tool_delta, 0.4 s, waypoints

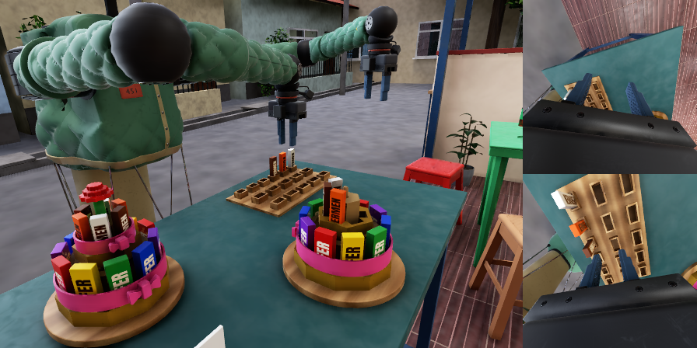R 70 243 961, 0 100 0, 72 0 -69, 32. L 353 125 1026, 0 100 0, 38 0 -93, 62. Base. Camera 391, -1 34 94, 100 4 0

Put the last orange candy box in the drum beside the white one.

R540448515500501492500 L500500500500500501500 B500500500
